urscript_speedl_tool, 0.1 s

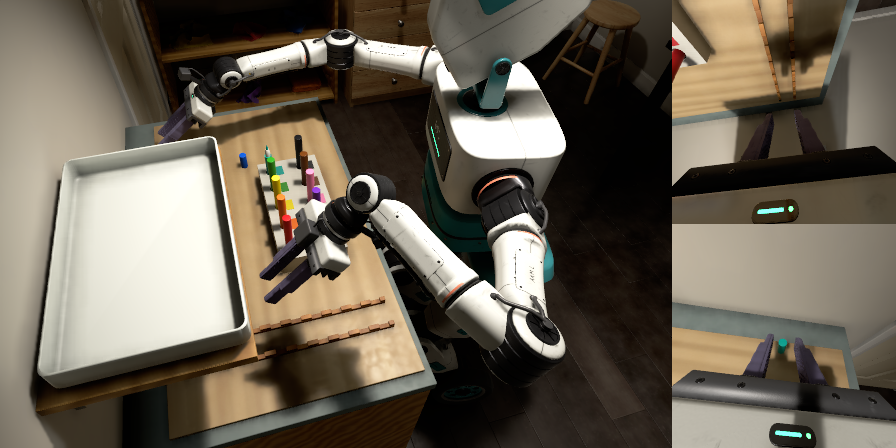R -458 846 998, -74 64 -20, -26 0 96, 39. L -113 727 458, -66 73 -18, 26 0 -96, 39. Base. Camera 929, 0 77 64, 100 0 0

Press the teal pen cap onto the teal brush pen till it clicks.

speedl(in_tool([-0.019, -0.003, 0.045, 0.00, 0.00, 0.00]), a=5) # right
rq_move(177) # right
speedl(in_tool([0.000, 0.000, 0.000, 0.00, 0.00, 0.00]), a=5) # left
rq_move(177) # left
set_base([0.000, 0.000, 0.00])
